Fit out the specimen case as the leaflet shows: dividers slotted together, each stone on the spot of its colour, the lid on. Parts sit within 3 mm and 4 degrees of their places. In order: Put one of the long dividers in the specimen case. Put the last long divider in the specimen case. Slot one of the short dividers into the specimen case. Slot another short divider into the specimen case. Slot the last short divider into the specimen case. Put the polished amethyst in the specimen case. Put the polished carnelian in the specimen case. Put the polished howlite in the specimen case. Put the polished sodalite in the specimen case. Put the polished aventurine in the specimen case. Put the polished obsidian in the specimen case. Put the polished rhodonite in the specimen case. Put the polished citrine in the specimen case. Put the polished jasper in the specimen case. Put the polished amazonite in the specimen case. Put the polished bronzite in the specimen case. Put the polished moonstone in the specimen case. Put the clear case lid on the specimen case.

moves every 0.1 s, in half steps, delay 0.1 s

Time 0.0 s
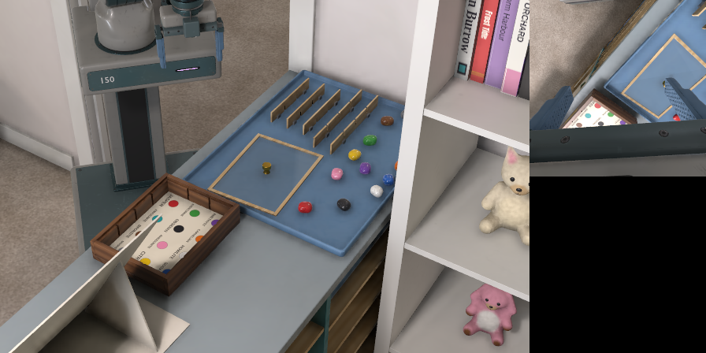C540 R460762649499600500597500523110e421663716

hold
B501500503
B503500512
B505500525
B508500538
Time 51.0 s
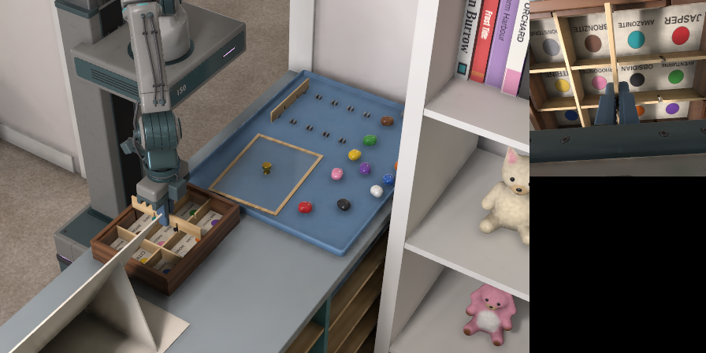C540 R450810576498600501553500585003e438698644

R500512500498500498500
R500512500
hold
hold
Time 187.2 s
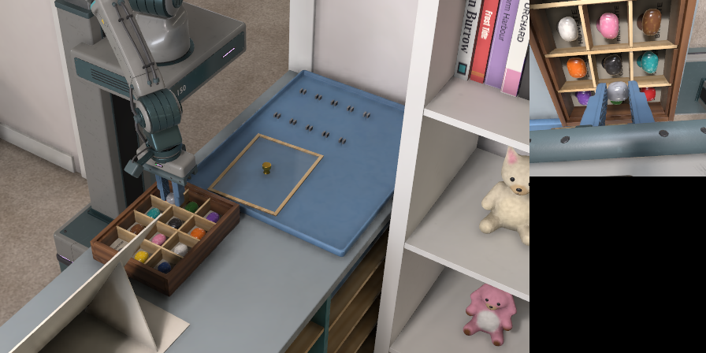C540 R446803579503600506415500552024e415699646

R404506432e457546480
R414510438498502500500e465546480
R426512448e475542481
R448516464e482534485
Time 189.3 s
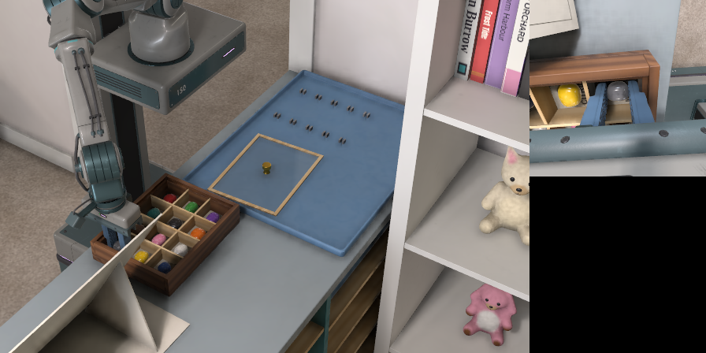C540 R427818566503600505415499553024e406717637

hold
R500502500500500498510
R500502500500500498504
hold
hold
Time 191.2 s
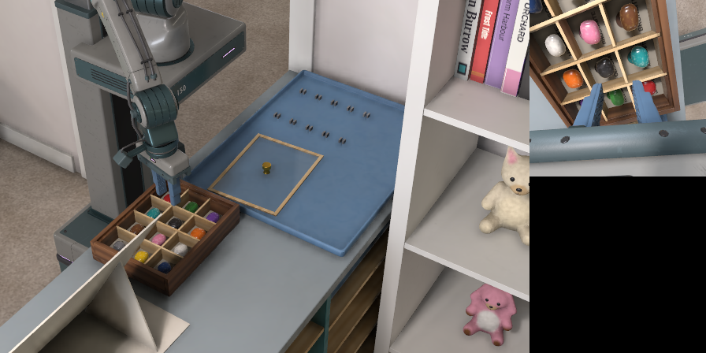C540 R458802592502600503435499576034e420692651

R594500578500528502500
R594498578500530502500
R596500578500530502500
R594500578500530500500
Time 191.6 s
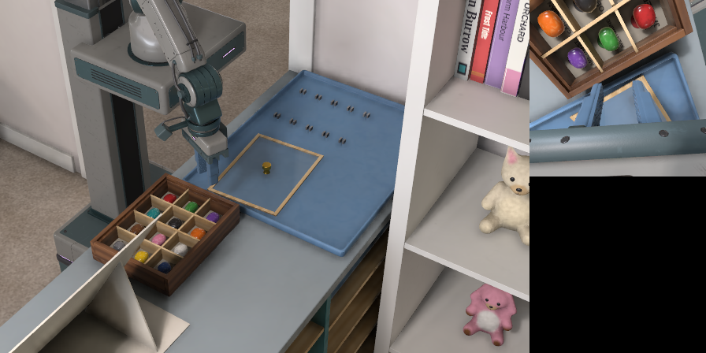C540 R477802608501600501453499588034e434685657

R594504578500528500500
R592506575500528502500
R587514570498524502500
R574520564500518502500
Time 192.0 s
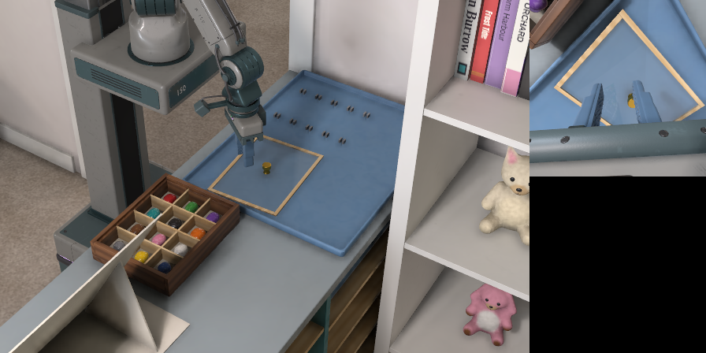C540 R495804623500600500470500595034e448681662

R551524544500510500500
R530524524
R511516508
hold
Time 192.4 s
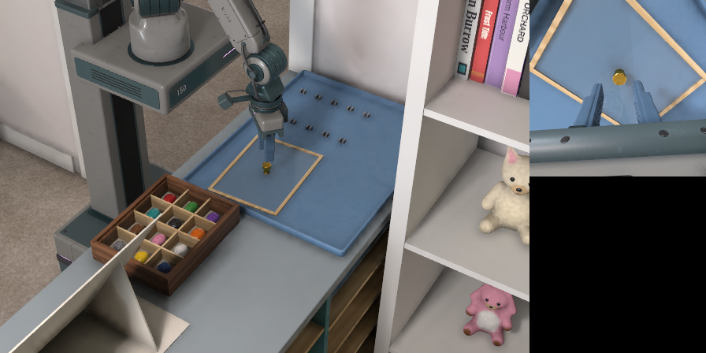C540 R500808628500600500472500596034e454683662

R500500500
hold
R500502500
R500514502
R500528502
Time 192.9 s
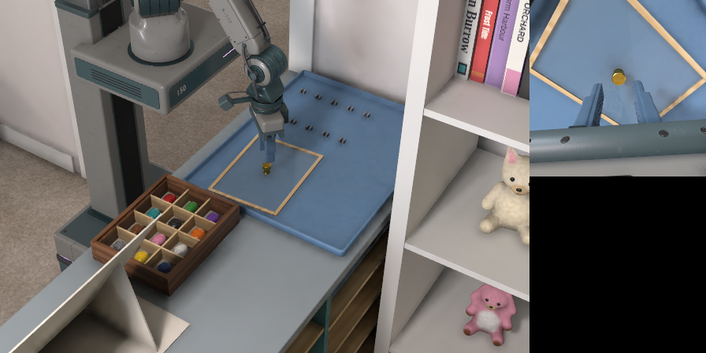C540 R500810628500600500472500596034e455683661

R500542502
R500548502
R500542502
R500530500
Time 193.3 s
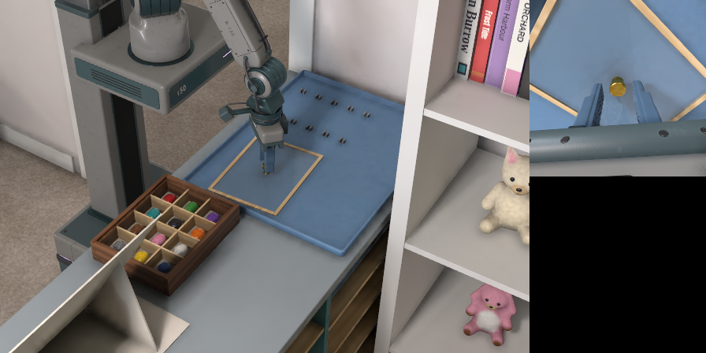C540 R500818628500600500472500596034e458688657

R500516500
hold
hold
hold
R500500500500500500466
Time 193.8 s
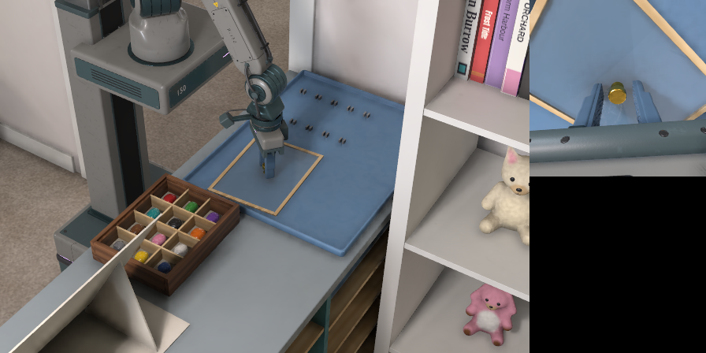C540 R500820628500600500472500596034e459689656

hold
hold
hold
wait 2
R500494500
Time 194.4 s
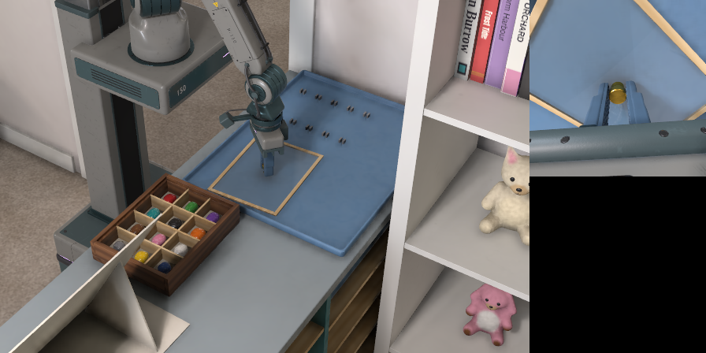C540 R500820628500600500472500596019e459689656

R500490500
R500480500
R498470500
R490442490
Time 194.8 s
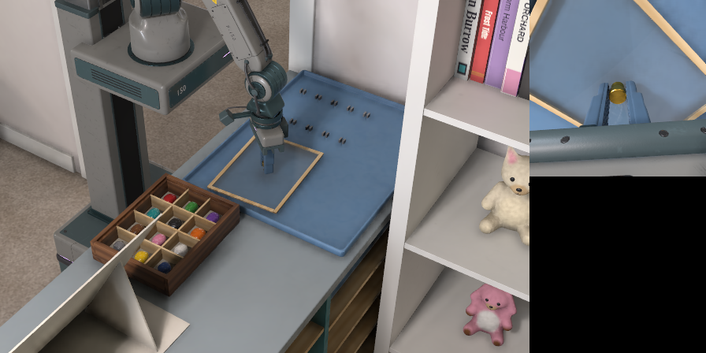C540 R500816628500600500472500596019e458687658

R478420478
R457420456500502498500
R440438438e434484506
R426462424500502498500
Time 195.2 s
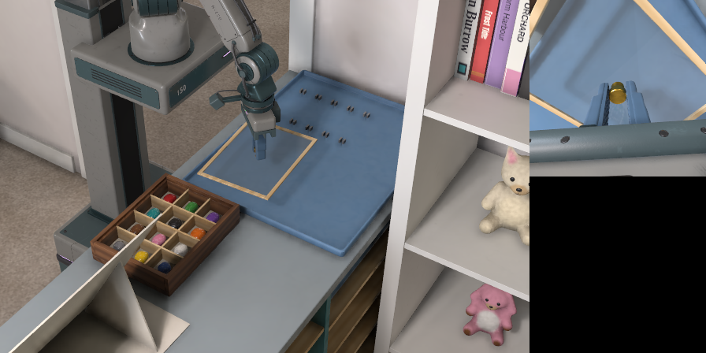C540 R491801618501600500473500596019e447681662

R421476419500502498500
R421490419501502496500
R419496418
R419500418498502498500
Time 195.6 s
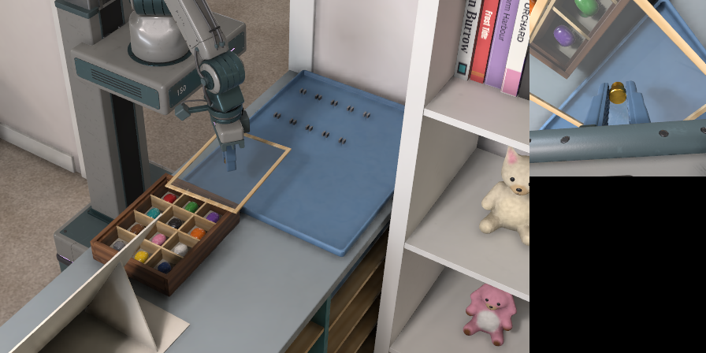C540 R475799602503600501474500597019e436684658

R419500418
R423502419498502498500
R426504424500502498500
R436504436500502498500
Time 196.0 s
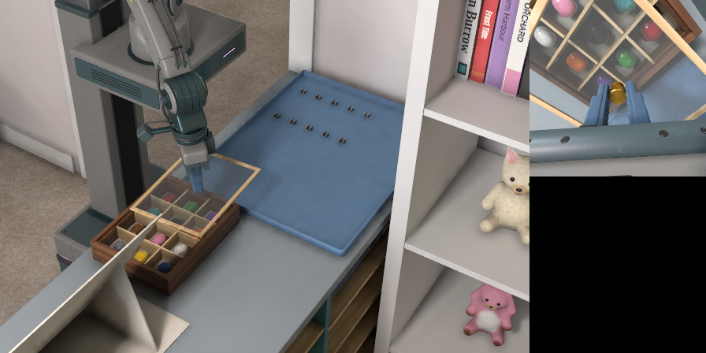C540 R461800588504600501475500597019e427690651

R448506448
R460510460
R469512468
R478514478
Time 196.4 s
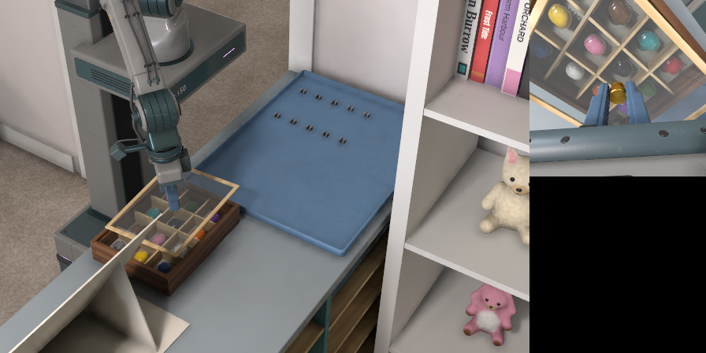C540 R452802578505600501475500597019e423695647

R486516485
R493510493
hold
hold
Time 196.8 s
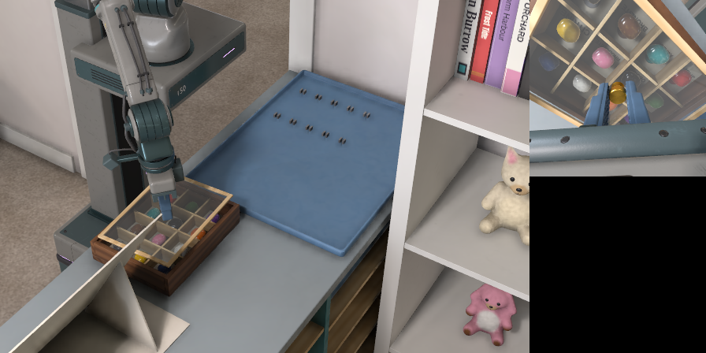C540 R450804576505600501475500597019e422697645

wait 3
R500504500500504500500
R500510498
R500514498500502498500
R500512500
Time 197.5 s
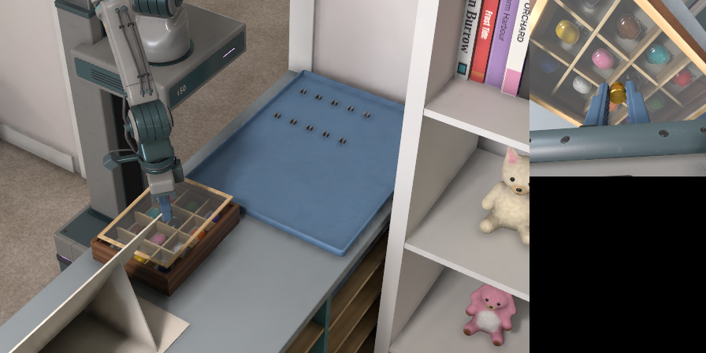C540 R450805576505600501477500597019e422698645

R496508499
R496504499
R496500499
hold
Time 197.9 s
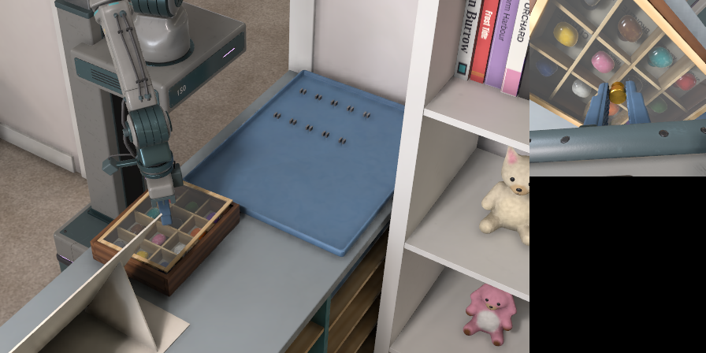C540 R450807576506600501477501597019e422699644

hold
hold
R500500500500500502500
R502502500
R502506500499500504500
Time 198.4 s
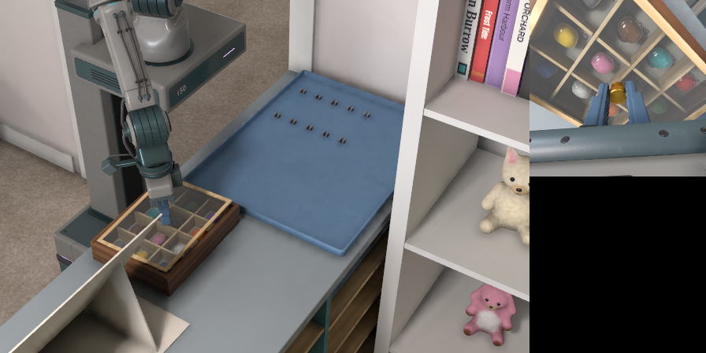C540 R450807576505600501477501597019e422699644

R502506500499500506500
R500506500499500506500
R500506500499500506500
R500508502
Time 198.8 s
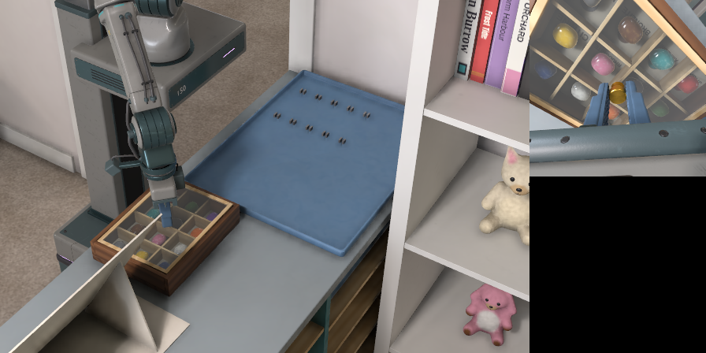C540 R450809576501600500477500597019e425699643

R502506502
hold
hold
R500502500500500500517
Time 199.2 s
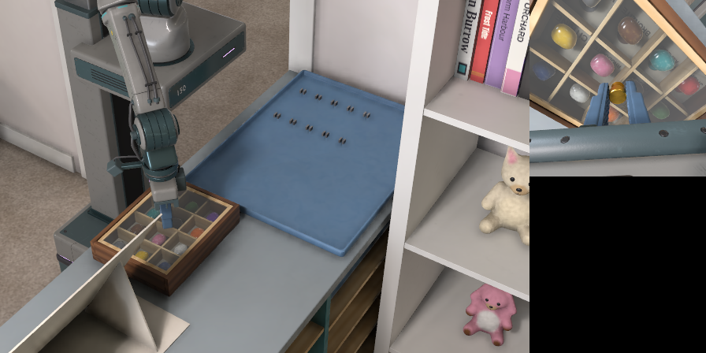C540 R450809576500600500477500597019e425700643

hold
R500500500
hold
hold
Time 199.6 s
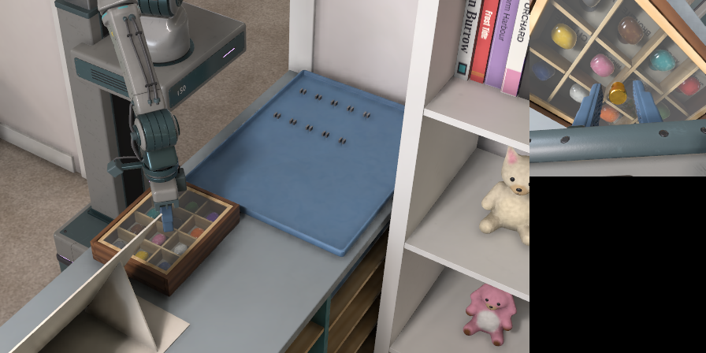C540 R450810576500600500477500597036e425700643

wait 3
R500488500
R500472500500500500524
R500444500
R500426500
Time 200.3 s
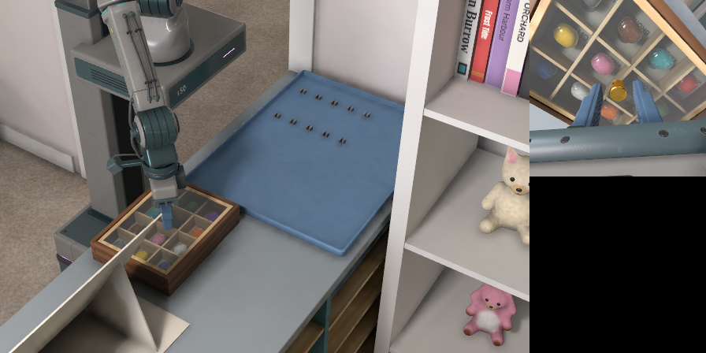C540 R450806576500600500477500597057e425697645

R500422500
R500432500e494476523
R500450500
R500468500
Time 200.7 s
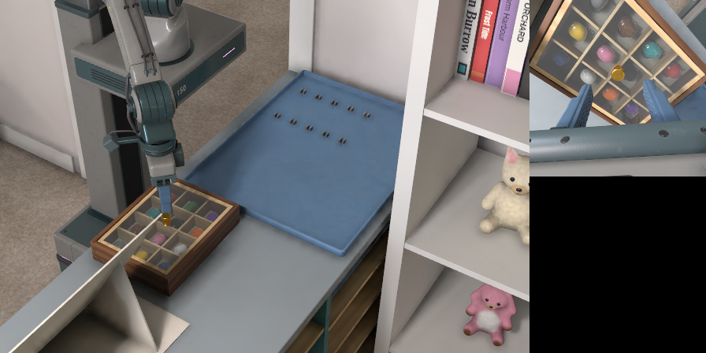C540 R450791576500600500477501597060e424692650

R500486500
hold
hold
hold
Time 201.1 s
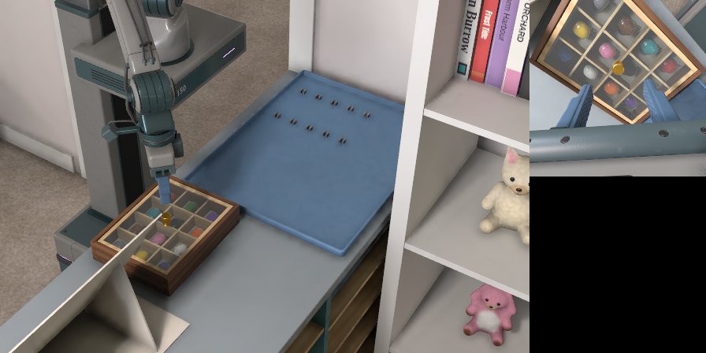C540 R450788576500600500477500597060e424691651

hold
hold
hold
hold
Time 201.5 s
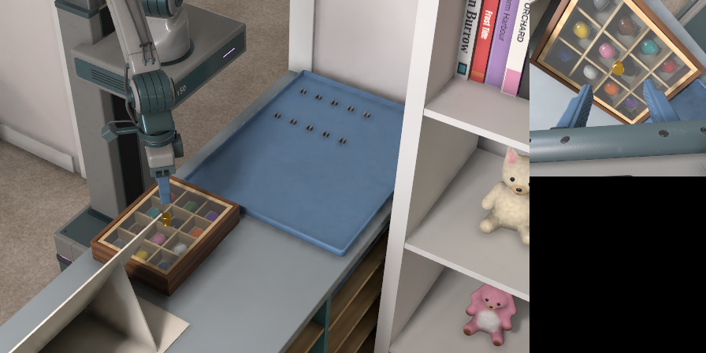C540 R450788576500600500477500597060e424691651

hold
hold
hold
hold
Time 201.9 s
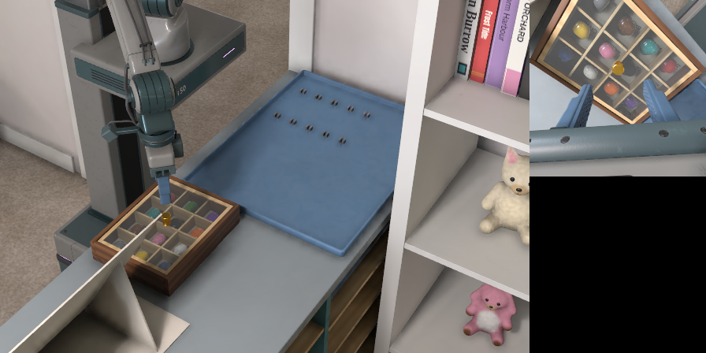C540 R450788576500600500477500597060e424691651

done
